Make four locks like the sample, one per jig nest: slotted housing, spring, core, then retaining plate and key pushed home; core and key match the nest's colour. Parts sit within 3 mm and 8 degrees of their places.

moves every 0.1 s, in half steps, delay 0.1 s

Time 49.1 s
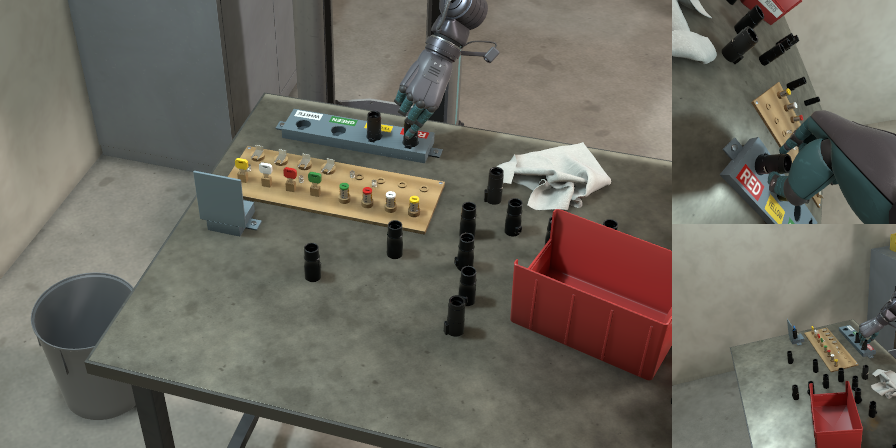C541 R525786642461592509475499403015t515522622i515572623m507532572r492529567l482530559e538731686

R498500500i500502500m500501505r500500506
Ri500501500m500501506r499500505
Rr499500504l500501502
Rr499501503l500501502
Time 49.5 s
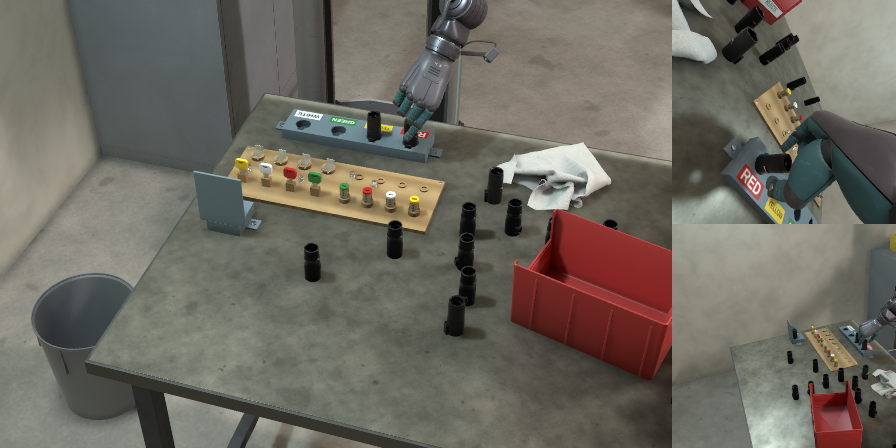C541 R525786642461592509475499403021t515519622i515576623m507534582r492529575l482531567e538731687

Rm499501503r500501502l500501502
Rm499501502l500501502
R498486500m500501502r500501501
R500460502m500502501
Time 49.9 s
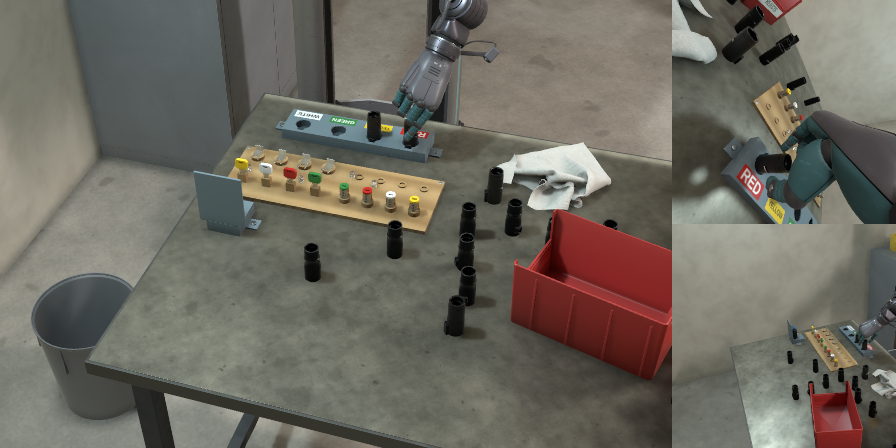C541 R525785642461592509475499403022t515519622i515576623m506535586r491531578l481533569e538730687

R496446492m500502501
R489452473500496500500m500501501l501500501
R481468443500494500500
R474488417500492500500
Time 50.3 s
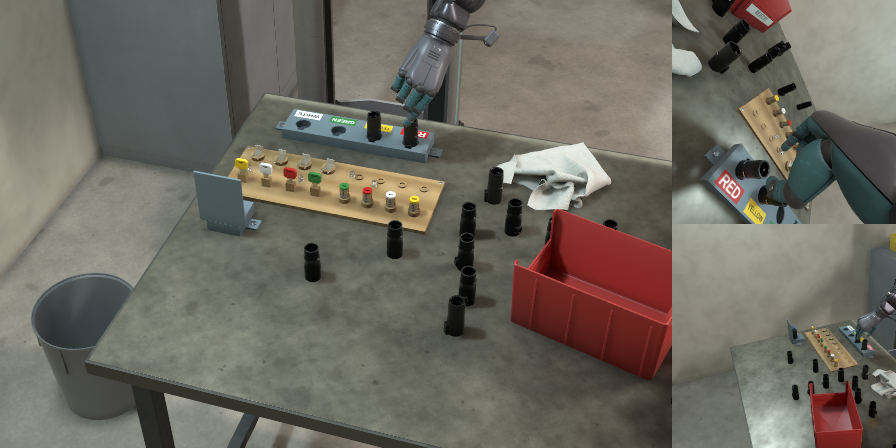C541 R524775636461592509477500403022t515519622i515576623m506536587r491531578l482533570e536722682

R469500403500490498500l500500501
R467504400500488498500
R467502400500488500500
R467502400498488500500
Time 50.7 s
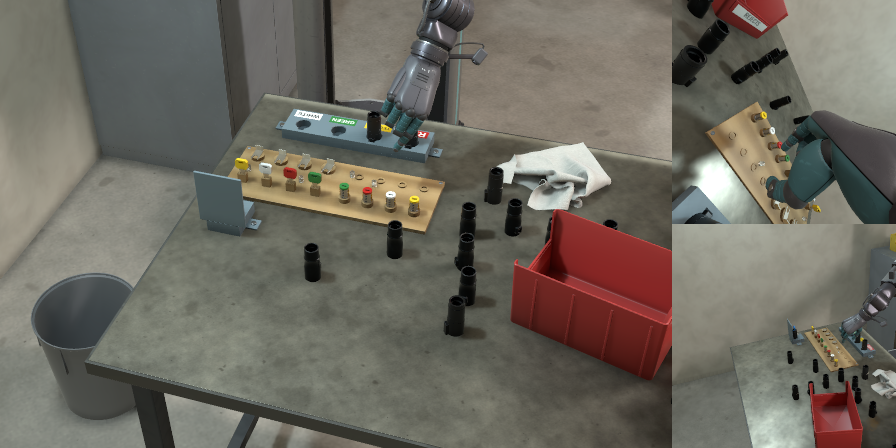C541 R518775615461592507485501401022t515519622i515576623m506536587r491531578l482532570e530722663

R467504400498488498500
R467504400498488498500
R467504400498488498500
R467504400498490498500
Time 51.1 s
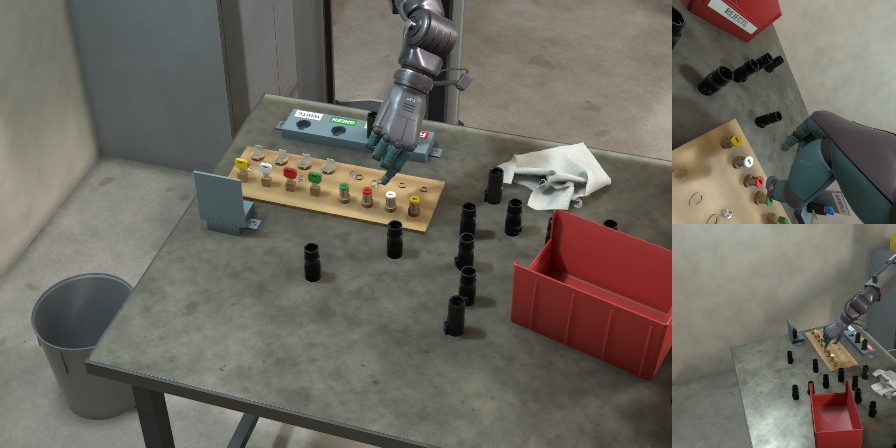C541 R511776593462592503494501400022t515519622i515576623m506536587r491531578l482532570e523723643

R467502402498490500500
R467502402498488500500
R472502413498490498500
R476502431498492498500
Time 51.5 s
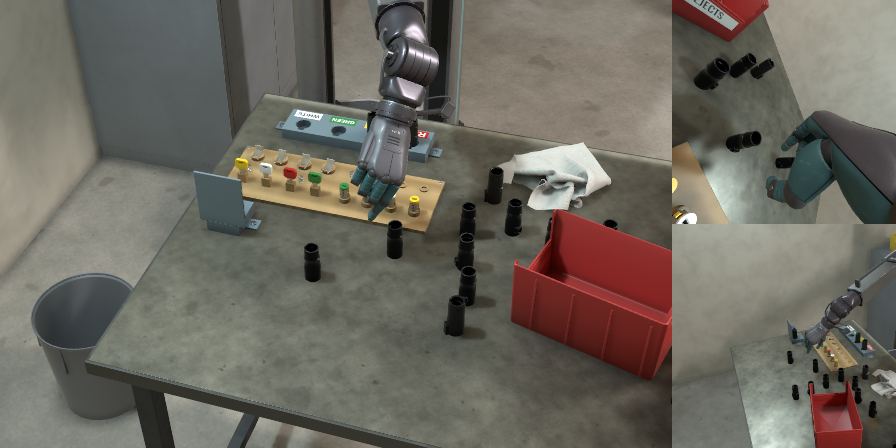C541 R505776573462593501501501400022t515519622i515576623m506536587r491531578l482532570e516724624

R486502455
hold
R496500496
R498500500500498500500
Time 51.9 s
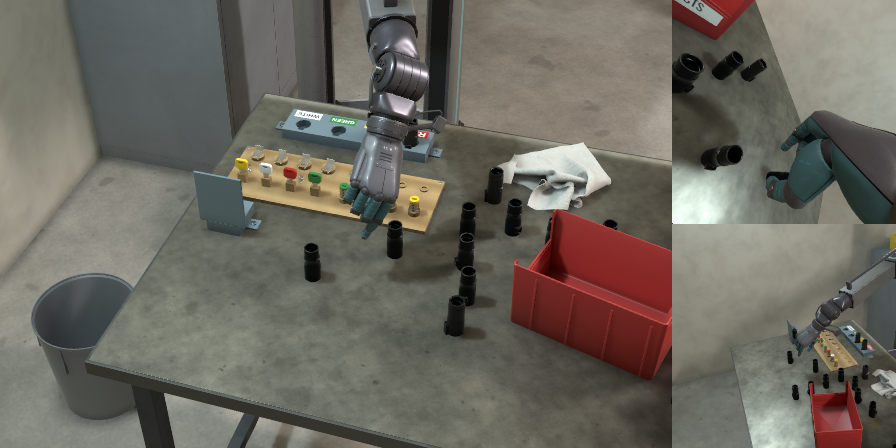C541 R503777567462593499503500400022t515519622i515576623m506536587r491531578l482532570e514725619

R498500500
hold
hold
B502503500
B507512500
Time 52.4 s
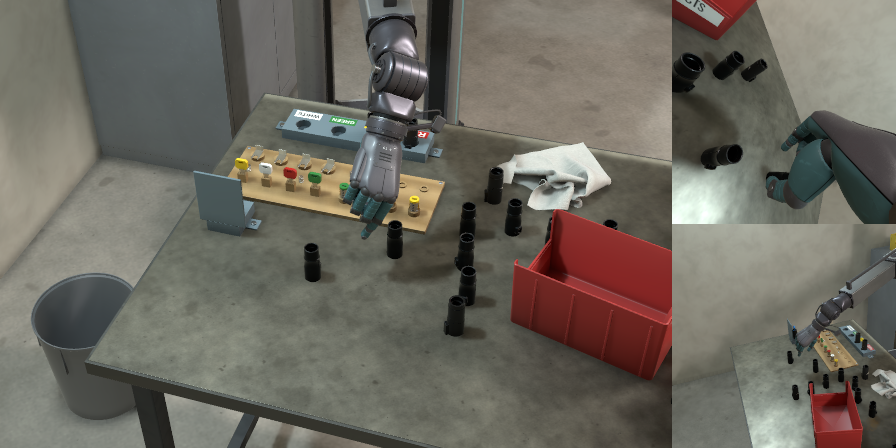C541 R503777567462593499504501400022t515519622i515576623m506536587r491531578l482532570e514725619

B513524500
B519535500
B525544500
B528550500
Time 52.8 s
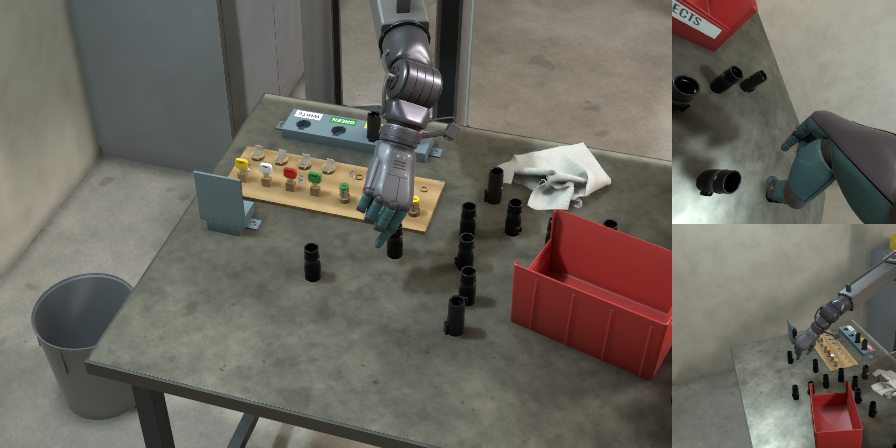C541 R512777557463593499504500400022t515519622i515576623m506536587r491531578l482532570e525725607

B529552500
B529551500
B527547500
B522540500
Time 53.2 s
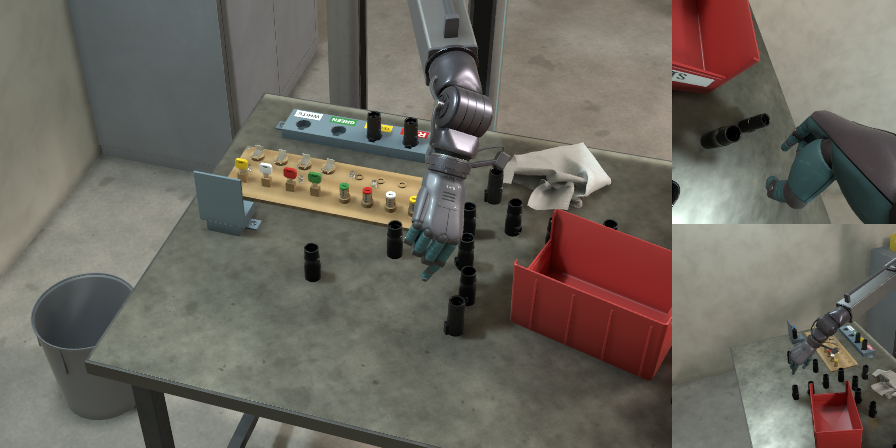C541 R530777538462593499504501400022t515519622i515576623m506536587r491531578l482532570e542725589

B516530500
B510517500
R496496504
hold
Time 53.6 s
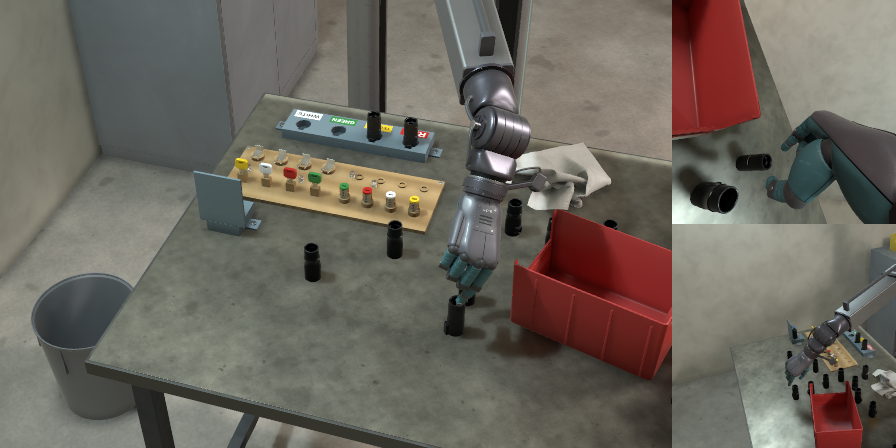C541 R538777529462593499504501400022t515519622i515576623m506536587r491531578l482532570e548724582

hold
hold
hold
hold
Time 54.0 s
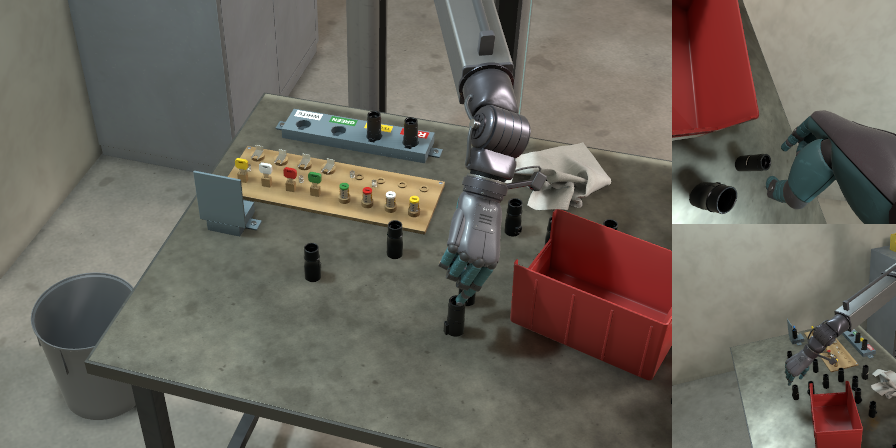C541 R538777529462593499504501400022t515519622i515576623m506536587r491531578l482532570e548725582

hold
R498512500t500503500i500498500
R498526498t500504500i500496500
R498534498i500496500
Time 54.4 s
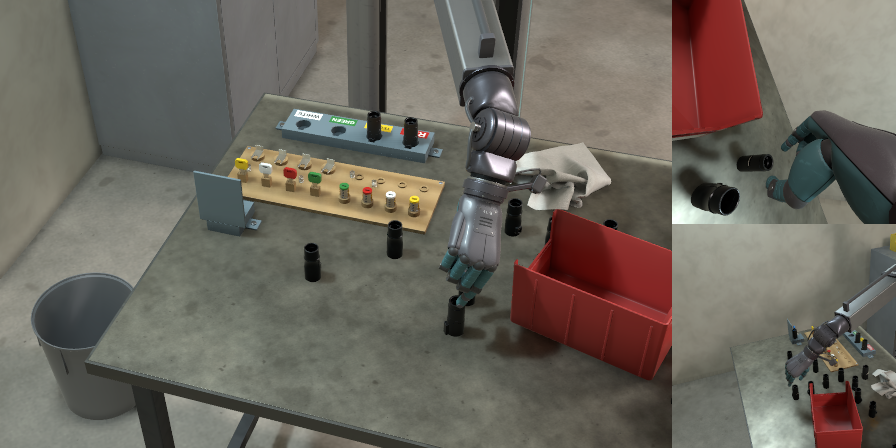C541 R538780529462593499504501400019t515521622i515574623m506536587r491531578l482532570e548727582

R498532498t500504500i500496500
R500532498i500496500
R498528500t500503500i500496500
R498516500t500503501i500495500
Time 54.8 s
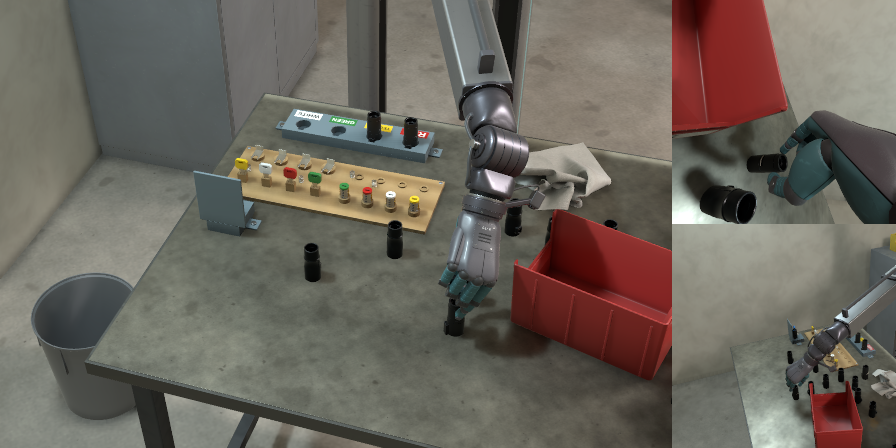C541 R538787529462593499504501400013t515524622i515569623m506536587r491531578l482532570e548733581

Rt500503500i500495499
Rt500504500i501495499
Rt500505500
Rt500504499i500499500
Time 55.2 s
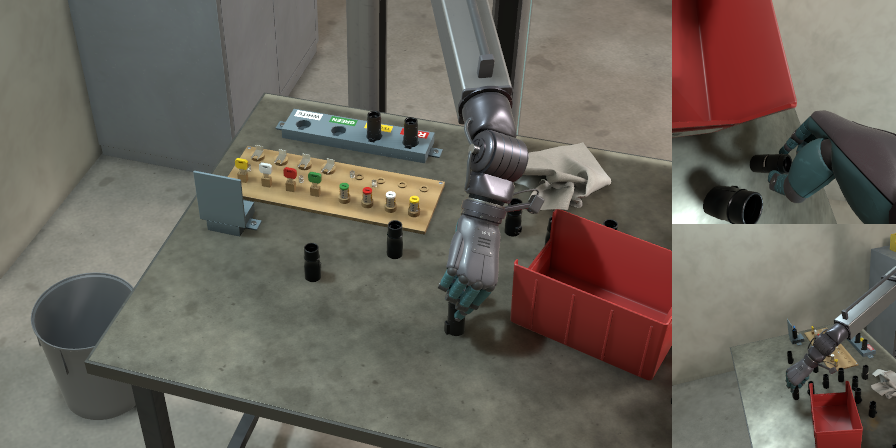C541 R538787529462593499504501400009t515527622i516565622m506536587r491531578l482532570e548734581

Rt501510497i501492499m500499497r500499496l501499498
Rt502516494i502485496m500498496l502499496
Ri503482496m500498496r500499496
Rt502517494i503481495m500498496r500499496l502500496
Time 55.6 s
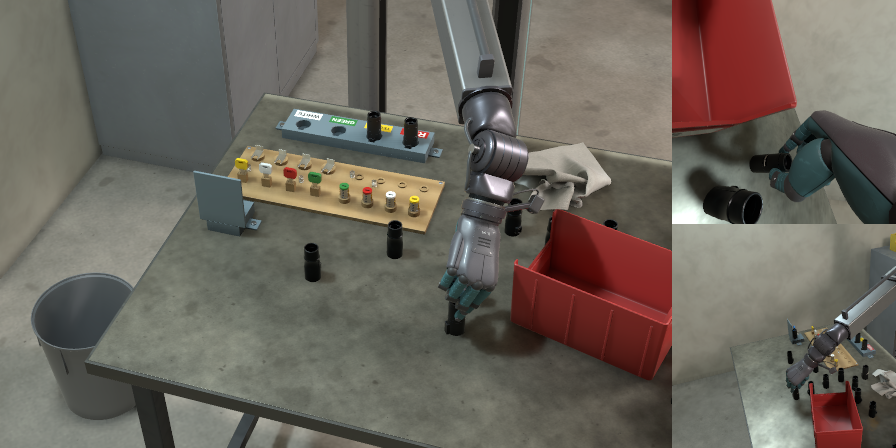C541 R538787529462593499504501400005t515529621i516565623m506535583r491530575l483531567e548734581

Rm500498496r500499496l501499496
R496496502m500499496r500499496l501499496
R487478513500498500500m500499496r500499496l501499496
R473458529500492500500m500499496r500499496l501500496
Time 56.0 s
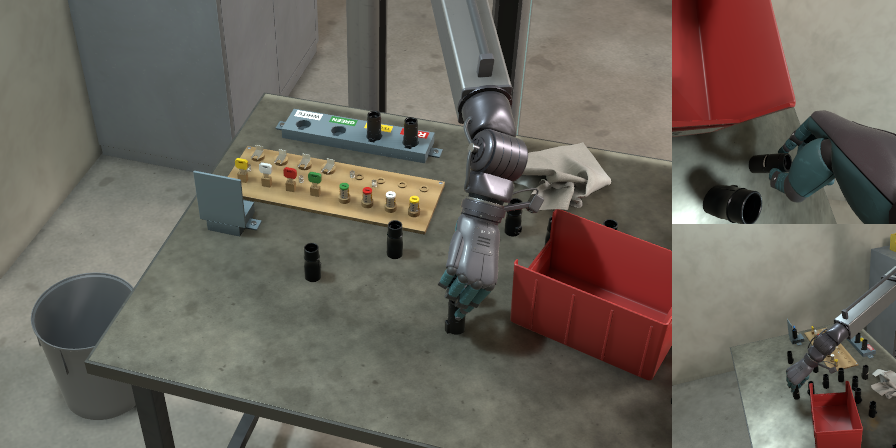C541 R537786530462593499504501400004t515529622i517564623m507533579r492529571l483530562e547732582

R455458554500486500500m500499496r500499496
R438472575500480500500m500499496r500499496l500500498
R426482586500478500500m500499496r500500496l500500498
R424486586500478502500
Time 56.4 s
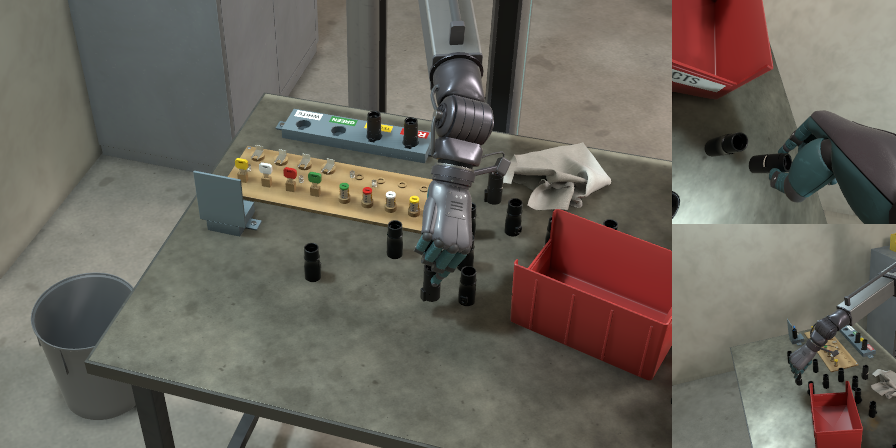C541 R525779544463593493518500402004t515529622i517564623m507532574r492528567l483530558e533726599

R424486586500476502500m500500497r500500497l500501499
R426486586500476500500
R424486586500478500500r500500497
R424488586502478500500t503517494m500501498
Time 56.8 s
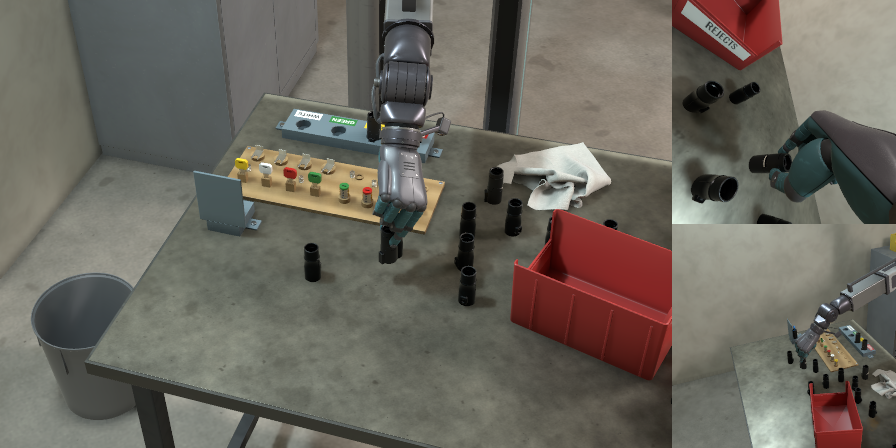C541 R509776563464592486535499406004t515529622i517564623m507532571r492528565l483531556e516723619

R424488586502478500500
R424486586500476500500
R424486584500476500500
R424488584502478500500
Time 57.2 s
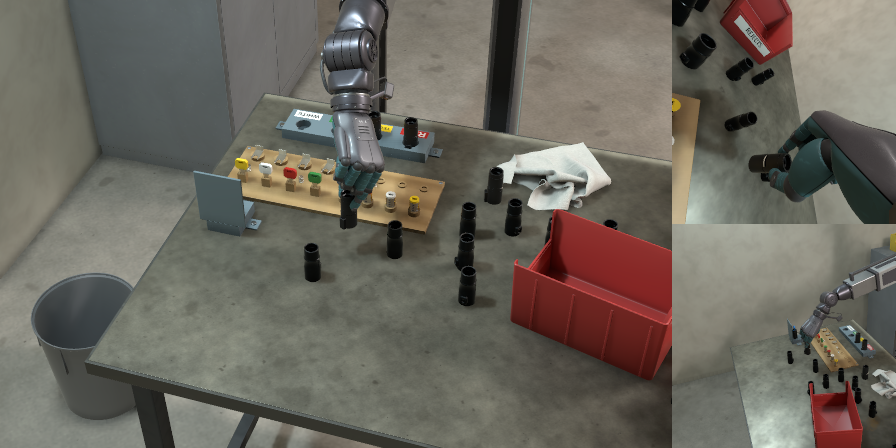C541 R493773581467592479551499414004t516529622i517564623m507533570r492528564l483531556e499720637

R424488584502478502500
R424488586502476502500
R424488586502476500500
R424488586502478500500
